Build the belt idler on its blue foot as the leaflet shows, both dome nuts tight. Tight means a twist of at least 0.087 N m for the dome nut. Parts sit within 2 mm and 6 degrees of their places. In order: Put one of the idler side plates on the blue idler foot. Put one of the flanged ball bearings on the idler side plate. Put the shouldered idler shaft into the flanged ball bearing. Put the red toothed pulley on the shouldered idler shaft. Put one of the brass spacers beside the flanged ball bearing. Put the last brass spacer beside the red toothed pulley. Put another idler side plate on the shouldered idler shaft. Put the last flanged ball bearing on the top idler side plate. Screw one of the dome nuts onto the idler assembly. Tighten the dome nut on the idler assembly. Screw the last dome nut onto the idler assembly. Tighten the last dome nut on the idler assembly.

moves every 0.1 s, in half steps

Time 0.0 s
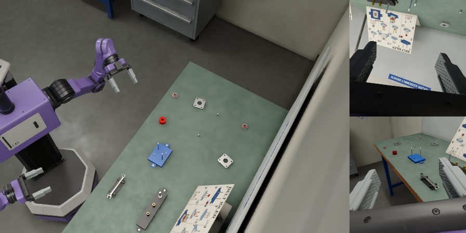C560 R383881384586507551552487415094e255855352 L462872497550550429577513563094e411924539

hold
L499500499
L498496491500504500500
L493492477499508501500
L487486461497516503500e508482512
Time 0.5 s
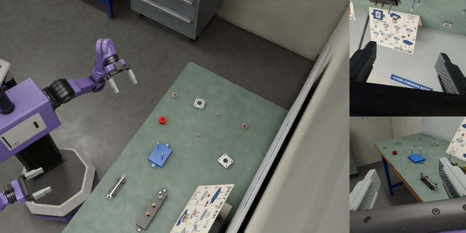C560 R383881384586507551552487415094e255855352 L462871495547550427579514560094e411924539

L479480443497522505500e510474520
L472476426495528507500e513464523
L462472411495534510500e521458524
L452472398493540514500e524450524
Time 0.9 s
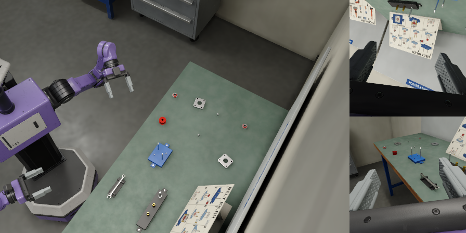C560 R383881384586507551552487415094e255855352 L456866481531550419587519545094e414918543

L442472386493544519500e530442525
L431474377491548524500e533436522
L420476370491550532500e538430519
L412480367489550539500e542424514
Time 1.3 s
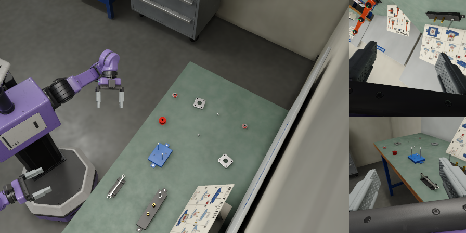C560 R383881384586507551552487415094e255855352 L444862460499549413592535518094e420907547

L406484364490546549500e548420503
L404490364489542557500e549416494
L406496364492536566500e552420486
L412504364495530573500e557416474
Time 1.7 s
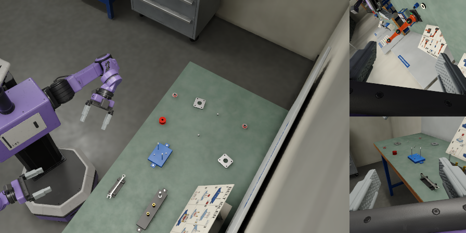C560 R383881384586507551551487415094e255855352 L427861436461538416576565494094e429892547

L422512366499520578500e559422464
L433518367505508584500
L447524368509494588500
L463526373517482592500
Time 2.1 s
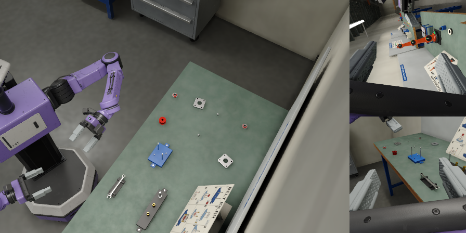C560 R383881384586507551551487415094e255855352 L415864412444516419534594495094e440878539

L481528378521472593500
L499528387528464595500
L514530395534456596500
L526534405539450596500
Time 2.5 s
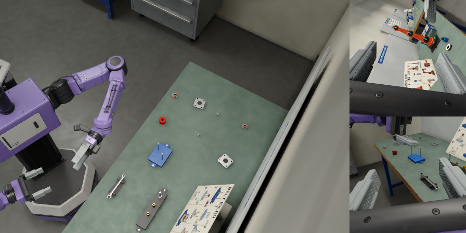C560 R383881384586507551551487415094e255855352 L414868394454503411483598512094e448870526

L533542417542446593500
L538556432545444591500e522476440
L536570447549442585500e519478443
L532586464552442580500
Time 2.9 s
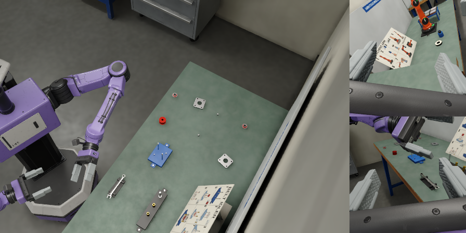C560 R383881384586507551551487415094e255855352 L421879380486514402425563520094e452866515

L524598482554442573500
L516606500555444566500
L508608515554448559500e507480451
L498604528554450549500e507484454
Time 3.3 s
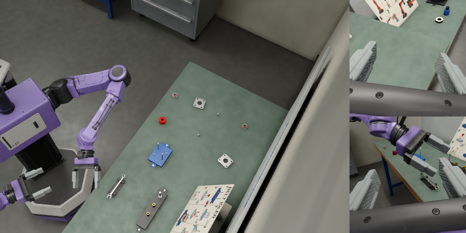C560 R383881384586507551552487415094e255855352 L424897379506544410403523505094e454862506

L493598538551454540500
L489588545548458533500
L487576549544464528500
L486564547538468522500
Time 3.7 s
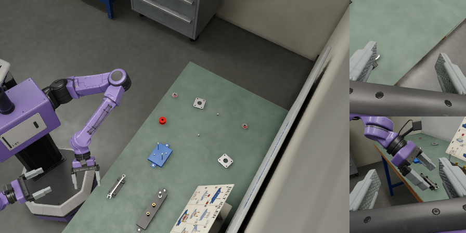C560 R383881384586507551552487415094e255855352 L422913387514569429401504484094e454859499

L486550544534474518500
L488540538529480512500e500496476
L491528529521486508500
L495518518512490505500
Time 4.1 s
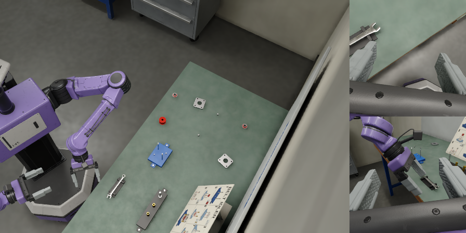C560 R383881384586507551552487415094e255855352 L420920394517581443404500472094e454858495

L498508510
L500502503503498500500
hold
L500500500
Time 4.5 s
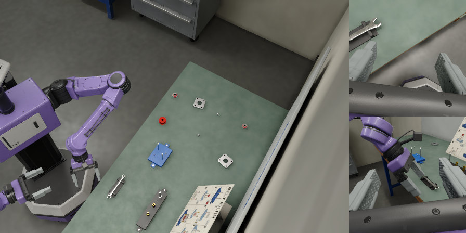C560 R383881384586507551552487415094e255855352 L420920394517582445404500470094e454858494

hold
hold
R500494500e500492500 L500492500e500494500
R500480500e500480500 L500480500e500480500
R500462500e500464500 L500462500e500464500
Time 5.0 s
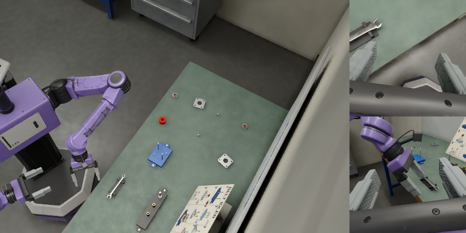C560 R383879384586507551552487415094e255854352 L420918394517582445404500471094e454857494

R499446501e499450501 L500446500e499450501
R499440501e499446501 L500440500e499446501
R499440501e499446501 L500440500e499446501
R500446500e500448500 L500446500e500448500
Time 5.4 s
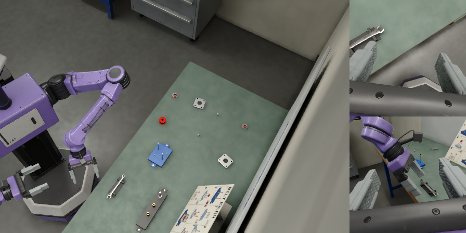C560 R383868384586507551552487415094e255845352 L420908394517582445404500471094e454848494

R500448500e500448500 L500448500e500448500
R500450500e500448500 L500450500e500448500
R500450500e500450500 L500450500e500448500
R500456500e501452499 L499456501e500452500
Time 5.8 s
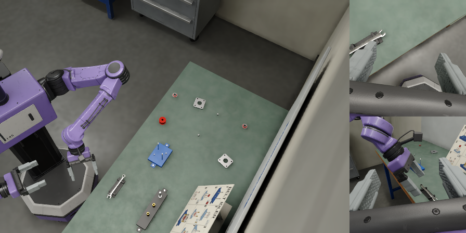C560 R383859384586507551552487415094e255836352 L420899394517582445404500471094e454839494

R500466500e503460497 L500466500e500460497
Le503476500
hold
hold
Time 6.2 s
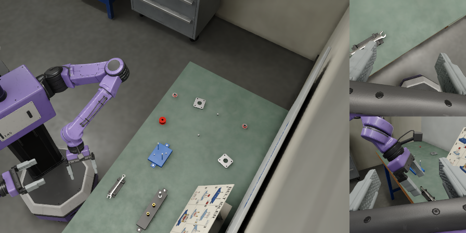C560 R383856384586507551552487415094e255831352 L420896394517582445404500471094e454834494

hold
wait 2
B500500502
B500500508
B500500516
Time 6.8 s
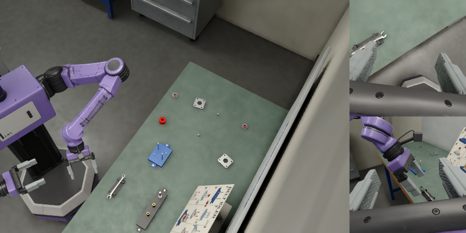C560 R384856384585507552552487416094e256831351 L420896395517582445405500470094e454834495

B500500524
B500500531
R503500503 L500500503 B500500538
L500500503 B500500545
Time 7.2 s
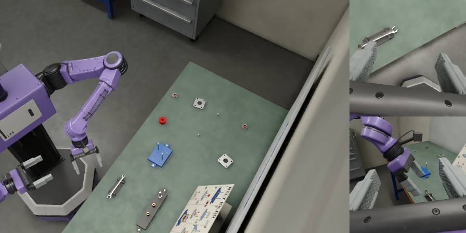C560 R390856389581507558559487420094e265831346 L426896403522582447407500462094e451834505

B500500552
L501500501 B500500558
B500500564
B500500569
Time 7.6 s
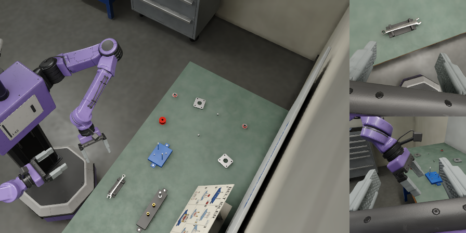C560 R402856400571507570571487430094e285831338 L434896420530582451415500448094e443834525

B500500574
B500500578
B500500582
L500500503 B500500585
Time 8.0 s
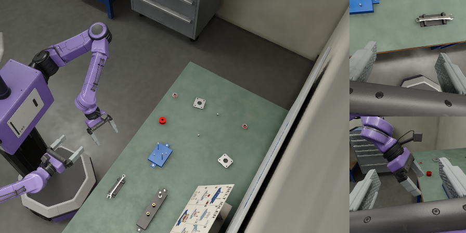C560 R414856418554507584584487447094e314831333 L442896444540582459428500431094e427834549

B500500587
R500500503 B500500589
B500500590
L500498500 B500500591
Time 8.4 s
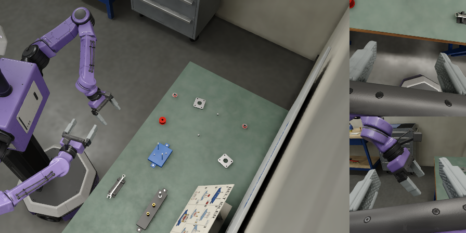C560 R423856442531507595594487470094e347831334 L443896474549582470447500415094e404834572

R500498500 B500500590
B500500590
B500500588
B500500586
